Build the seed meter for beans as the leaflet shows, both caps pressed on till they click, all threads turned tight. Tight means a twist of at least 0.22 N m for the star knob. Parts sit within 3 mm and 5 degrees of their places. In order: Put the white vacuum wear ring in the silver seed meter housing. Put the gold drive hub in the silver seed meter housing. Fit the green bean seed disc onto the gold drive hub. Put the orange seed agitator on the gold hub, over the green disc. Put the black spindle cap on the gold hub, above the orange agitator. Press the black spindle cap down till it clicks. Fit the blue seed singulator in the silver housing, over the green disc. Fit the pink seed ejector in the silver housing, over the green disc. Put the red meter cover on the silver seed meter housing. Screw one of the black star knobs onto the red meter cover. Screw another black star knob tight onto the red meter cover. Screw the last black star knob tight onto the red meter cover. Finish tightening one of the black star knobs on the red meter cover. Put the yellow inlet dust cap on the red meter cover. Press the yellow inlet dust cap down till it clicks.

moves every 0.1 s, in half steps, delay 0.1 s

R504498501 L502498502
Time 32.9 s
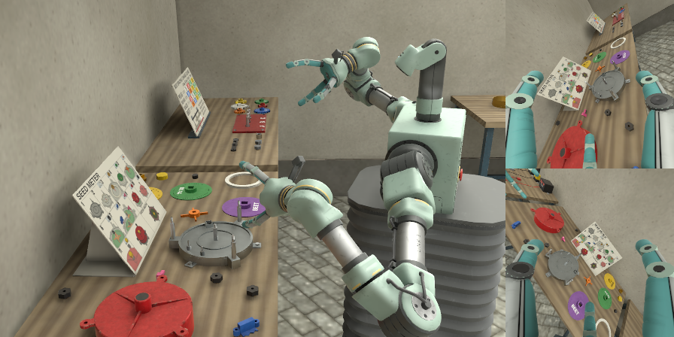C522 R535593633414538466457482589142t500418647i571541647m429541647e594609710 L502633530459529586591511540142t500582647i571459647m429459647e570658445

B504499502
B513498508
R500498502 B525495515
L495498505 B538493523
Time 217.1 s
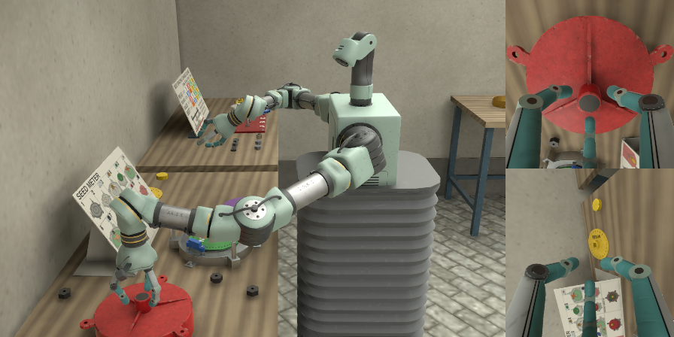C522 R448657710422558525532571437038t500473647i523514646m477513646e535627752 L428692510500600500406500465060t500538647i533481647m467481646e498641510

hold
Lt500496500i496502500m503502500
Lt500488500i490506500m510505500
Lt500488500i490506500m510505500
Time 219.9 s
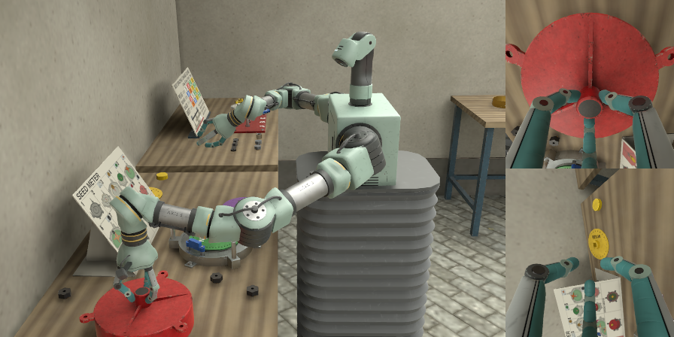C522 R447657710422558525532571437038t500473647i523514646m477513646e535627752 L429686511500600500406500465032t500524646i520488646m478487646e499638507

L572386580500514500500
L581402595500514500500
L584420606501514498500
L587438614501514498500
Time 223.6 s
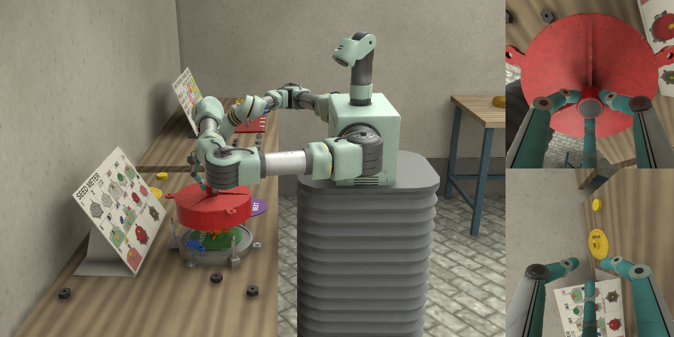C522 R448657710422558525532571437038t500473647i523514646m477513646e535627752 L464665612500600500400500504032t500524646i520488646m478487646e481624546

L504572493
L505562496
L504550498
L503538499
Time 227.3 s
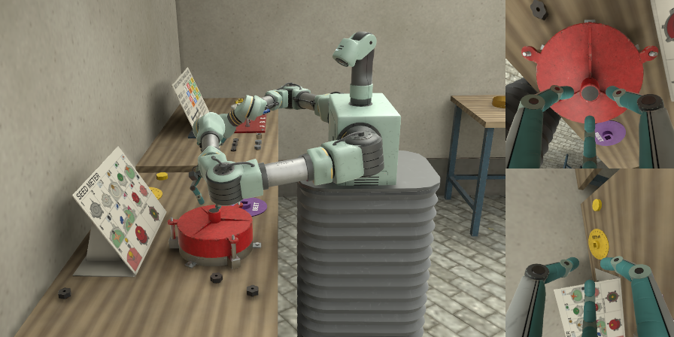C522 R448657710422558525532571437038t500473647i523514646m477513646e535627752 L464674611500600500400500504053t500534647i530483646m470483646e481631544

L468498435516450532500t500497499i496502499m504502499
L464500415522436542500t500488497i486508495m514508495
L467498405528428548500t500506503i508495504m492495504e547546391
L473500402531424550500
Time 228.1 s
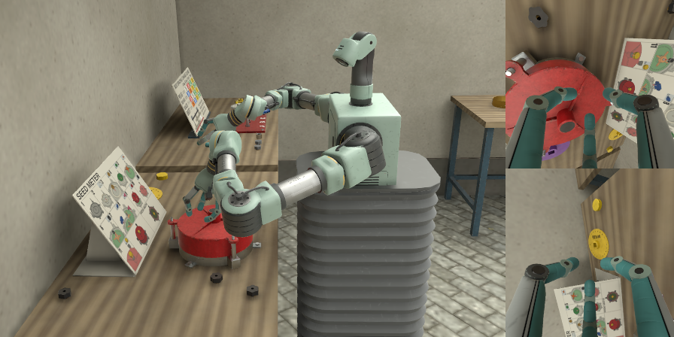C522 R448657710422558525532571437038t500473647i523514646m477513646e535627752 L455676588455589510426470440047t500531647i527484647m473484647e496643514

L526536407529418489500
L530544416526420467500
L534552425522422450500
L536558433518422444500
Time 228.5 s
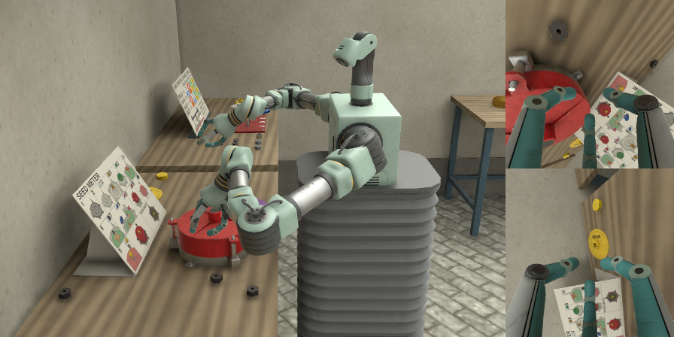C522 R448657710422558525532571437038t500473647i523514646m477513646e535627752 L459681574456590505457483411047t500532647i528484647m472484647e503644505

L538564441515422442500
L540568447512422442500
L537566456509428448500
L531556467506440457500
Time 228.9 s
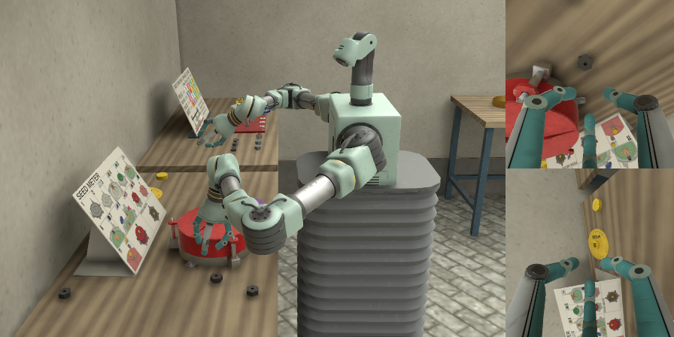C522 R448657710422558525532571437038t500473647i523514646m477513646e535627752 L465692565484599500494499400047t500532647i528484647m472484647e505642502

L520538477503460471500
hold
L506506494500490493500
hold
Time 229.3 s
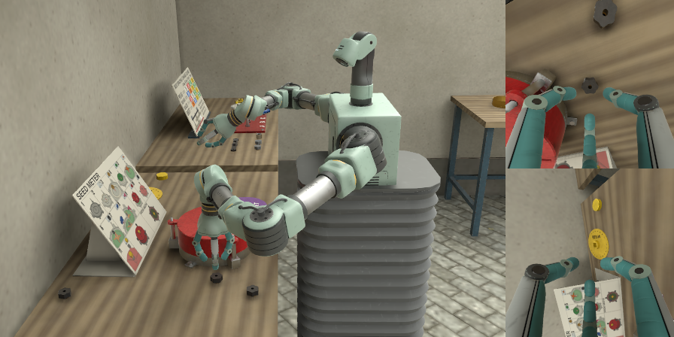C522 R448657710422558525532571437038t500473647i523514646m477513646e535627752 L468698562499600500515500401047t500532647i528484647m472484647e505643502

hold
hold
L503518499
L503538499
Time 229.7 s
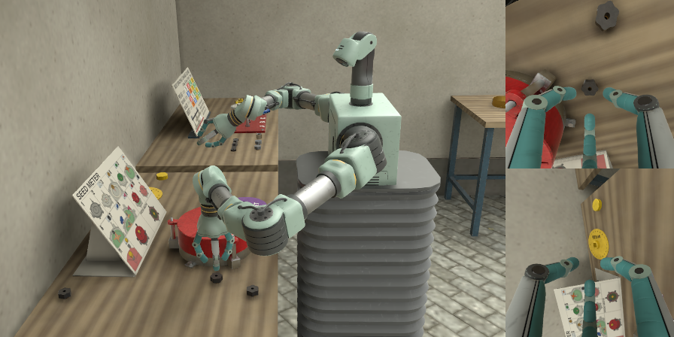C522 R448657710422558525532571437038t500473647i523514646m477513646e535627752 L468698562500600500516500401047t500532647i528484647m472484647e505643502

L503558499
L503564499e515554506
L503556499
L503546499
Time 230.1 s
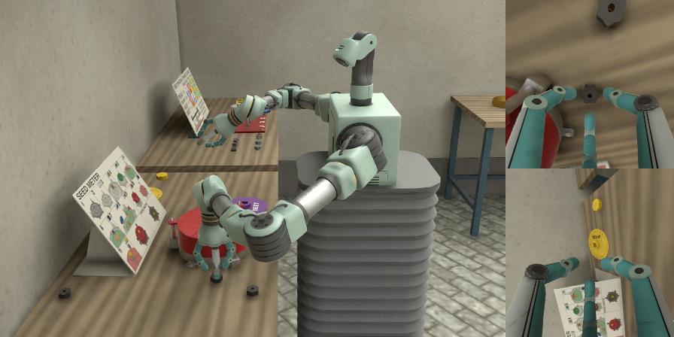C522 R448657710422558525532571437038t500473647i523514646m477513646e535627752 L468707562500600500516500401047t500532647i528484647m472484647e507649503

L503528499
hold
L503504499
Lt500496500i496502500m504502500
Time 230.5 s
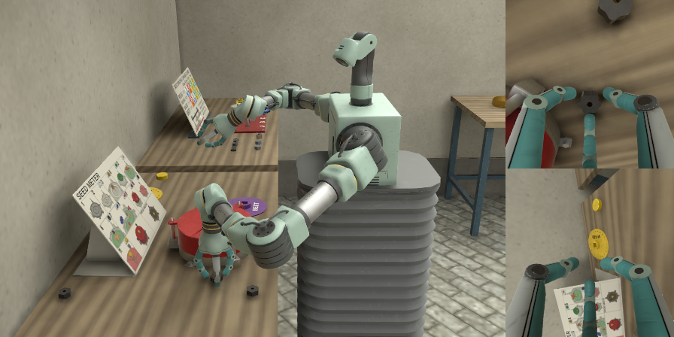C522 R448657710422558525532571437038t500473647i523514646m477513646e535627752 L468711562500600500516499401047t500532647i528484647m472484647e508652503

Lt500488500i490506500m511506500
Lt500488500i490506500m511506500
Lt500487500i489506500m511507500
Lt500496499i495503498m505503498
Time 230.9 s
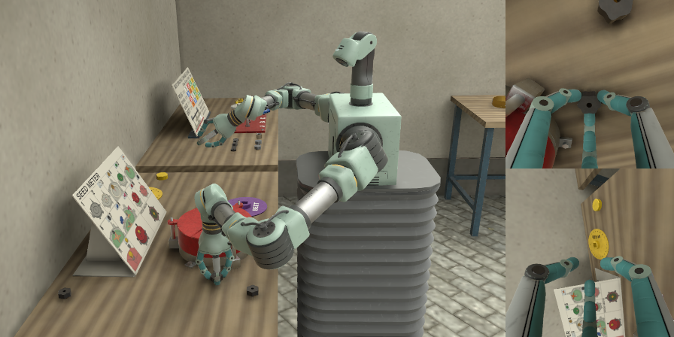C522 R448657710422558525532571437038t500473647i523514646m477513646e535627752 L468711562500600500516500401028t500521648i520489647m481489648e508652503

Lt500486492i481511489m519511488
Lt500475484i468519476m532519475
Lt500469479i463521469m537521468
Lt500470481i464520470m536521470
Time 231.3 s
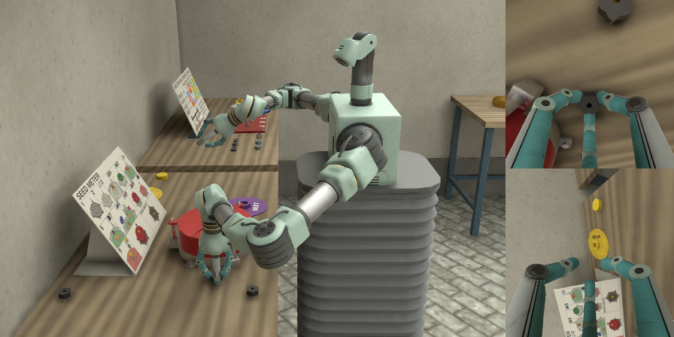C522 R448657710422558525532571437038t500473647i523514646m477513646e535627752 L468711561500600500516500401024t500519646i518490646m483489646e508652503

Lm535521471
Lt500472482
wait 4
L500498500
hold
hold
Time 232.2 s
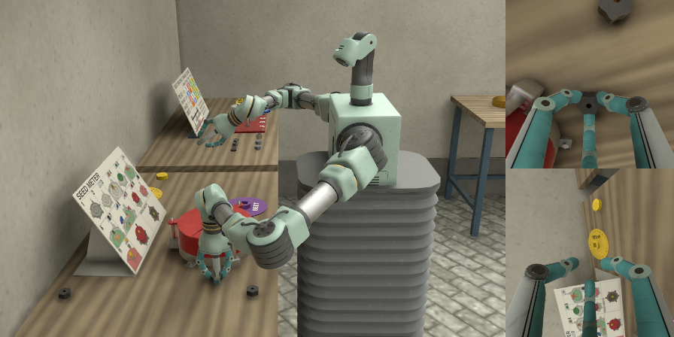C522 R448657710422558525532571437038t500473647i523514646m477513646e535627752 L468711562500600500516500401024t500519645i518490646m483489646e508652503

hold
hold
L502472501502496501500
L502446501502488501500
L497420505502464501500
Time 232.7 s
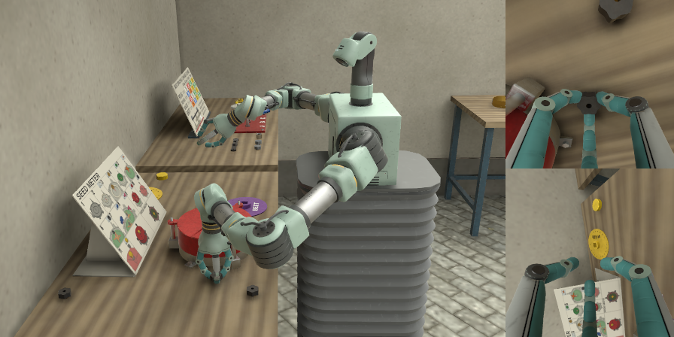C522 R448657710422558525532571437038t500473647i523514646m477513646e535627752 L468709562500600500518500402024t500519645i518490646m483489646e507651503

L493410512500440500500
L485408522500420500500
L480410530500410500500
L473414540500406500500
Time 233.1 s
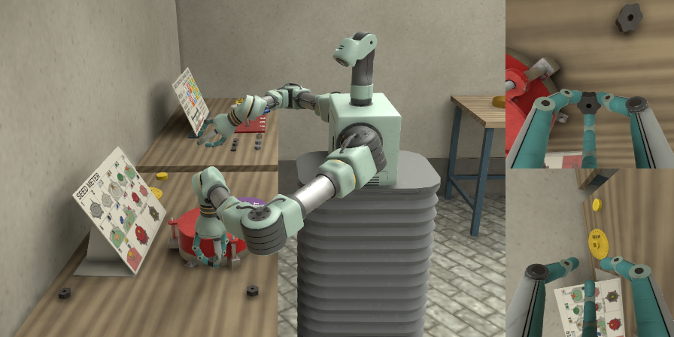C522 R448657710422558525532571437038t500473647i523514646m477513646e535627752 L466696564500600500550500413024t500519645i518490646m483489646e503640504

L469420547500404500500
L463428553500404500500
L459436559500404500500e451442562
L454446564500404500500e450450571
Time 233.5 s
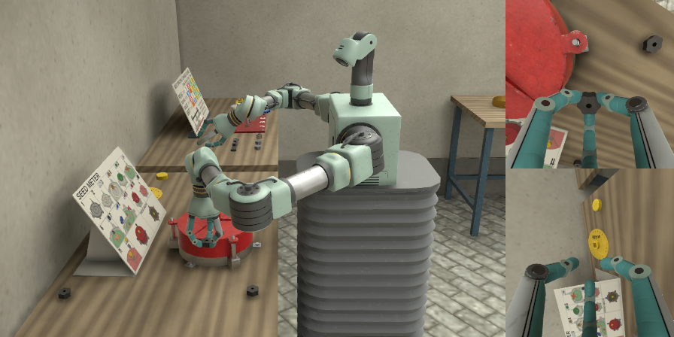C522 R448657710422558525532571437038t500473647i523514646m477513646e535627752 L461685572500600500585500447024t500519645i518490646m483489646e495629510

Re495498497 L451456569500404500500e452452576
L448468571502404501500
L446476575502404501500
L445482577502404501500
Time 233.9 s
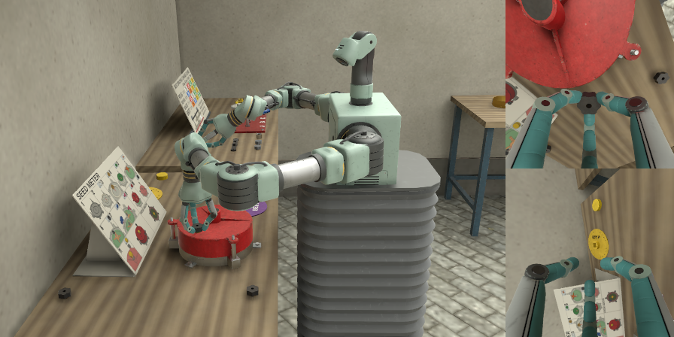C522 R448658710422558525532571437038t500473647i523514646m477513646e535627752 L453680582500600500600500494024t500519645i518490646m483489646e489622521

L445486577502404501500
L446492578499404502500
L445494577499404502500
L445496577499404502500
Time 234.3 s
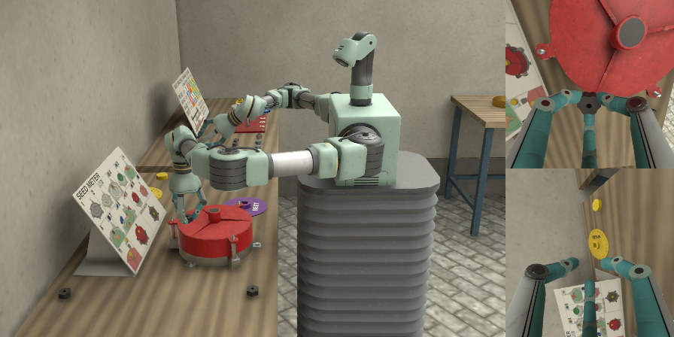C522 R448657710422558525532571437038t500473647i523514646m477513646e535627752 L444678594500600500590500543024t500519645i518490646m483489646e483616535

L445496577501404503500
L445496577501404503500
L446496575501406503500
L452496567502416501500
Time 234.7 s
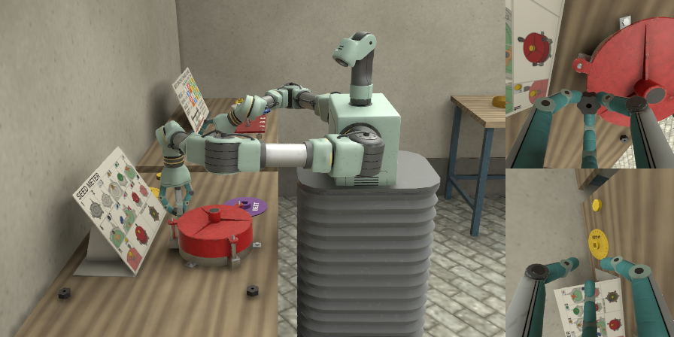C522 R448657710422558525532571437038t500473647i523514646m477513646e535627752 L436678606500600500559500581024t500519645i518490646m483489646e480613551

L461496556502430501500
L475496536502452501500
hold
hold
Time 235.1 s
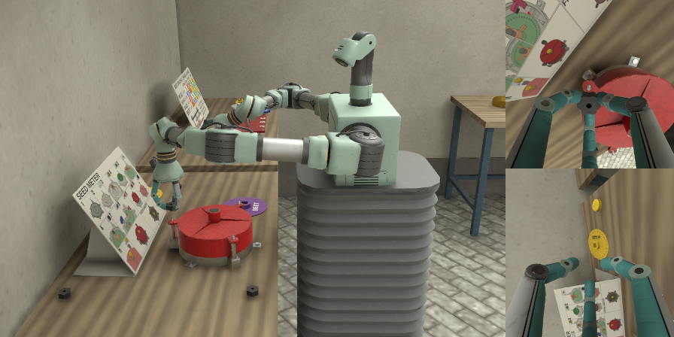C522 R448658711422558525532571437038t500473647i523514646m477513646e535627752 L430678613500600500531500595024t500519645i518490646m483489646e479612562

hold
hold
hold
hold
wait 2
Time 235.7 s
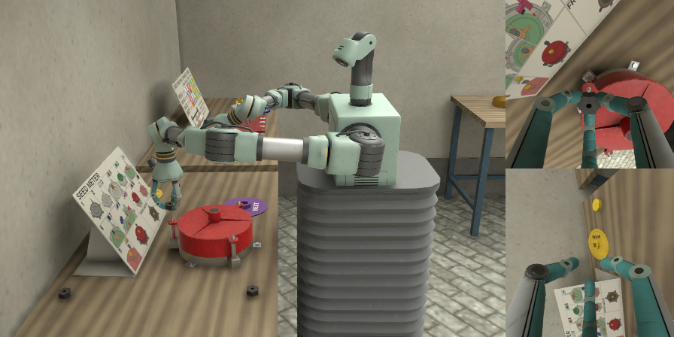C522 R448657710422558525532571437038t500473647i523514646m477513646e535627752 L430678614500600500530500595024t500519645i518490646m483489646e480612563

hold
Lt500472483i463520469m535522471
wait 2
L505518496499500502500
L506536494
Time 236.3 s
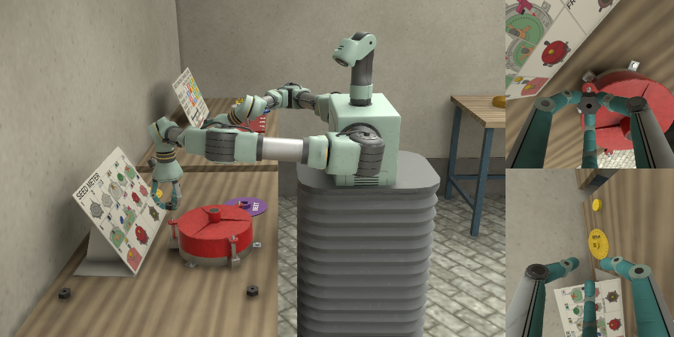C522 R448657710422558525532571437038t500473647i523514646m477513646e535627752 L430678614500600500530500595024t500519645i518489646m482490646e479612563

L506544494
L503538495
L502528497
L504520498500508500500
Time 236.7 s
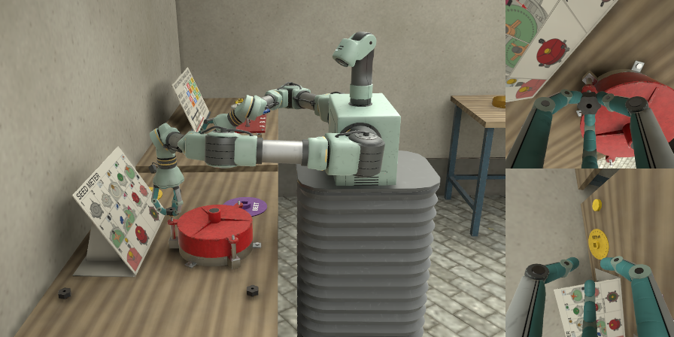C522 R448657710422558525532571437038t500473647i523514646m477513646e535627752 L430684613500600500530500595024t500519645i518489646m482490646e479616562

L504514498500544500500
L504508498500588500500
L503504495500624500500
L505500496500644500500
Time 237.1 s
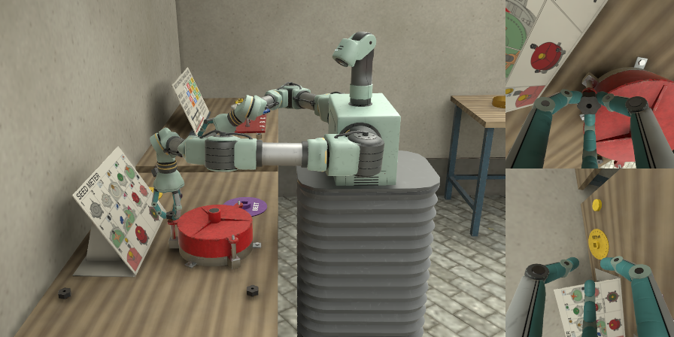C522 R448657710422558525532571437038t500473647i523514646m477513646e535627752 L430687613499600500552500586024t500519645i517489646m482490646e479619562

L505498496500652500500i465521470m536521471
L503498495498656499500
L503498495498656499500
L502498497498656499500
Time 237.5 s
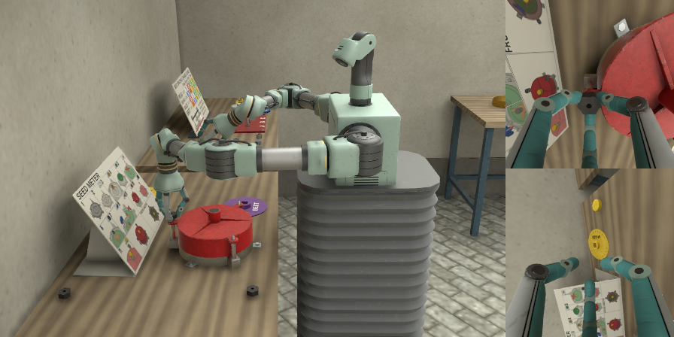C522 R448657710422558525532571437038t500473647i523514646m477513646e535627752 L430687613500600500597500525024t500519645i518489646m482490646e479624561

L502498497500656500500
L502498497500656500500
L502498497500656500500
L502498497500656500500
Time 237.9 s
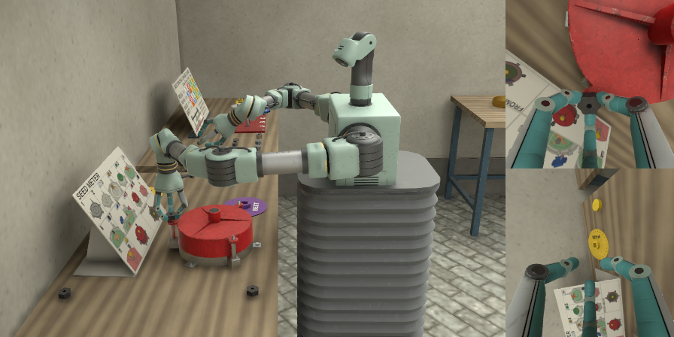C522 R448657710422558525532571437038t500473647i523514646m477513646e535627752 L430687613500600500585500448024t500519645i517489646m482490646e479629561

L503498499498656499500
L503498499500656500500
L503498499500656500500
L503498499500656500500
